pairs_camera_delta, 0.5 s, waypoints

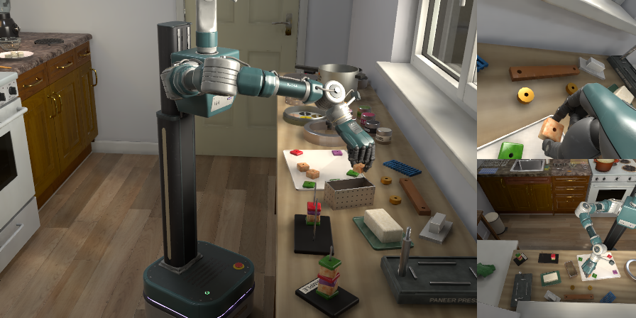R 351 19 1483, 7 89 45, 66 30 -69, 13, tips 15 27 125, 16 66 126, 7 44 64, -9 41 57, -21 41 52. Base. Camera 1500, 1 -92 -38

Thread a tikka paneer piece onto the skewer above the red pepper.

position x=-53 y=-27 z=-99 rotation rx=-0.4 ry=+15.8 rz=+6.8 grip=-13 thumb thumb_x=+1 thumb_y=+9 thumb_z=-2 index index_x=+1 index_y=-9 index_z=-2 middle middle_x=+0 middle_y=+1 middle_z=-2 ring ring_x=-1 ring_y=+3 ring_z=-2 little little_x=+0 little_y=+0 little_z=+0
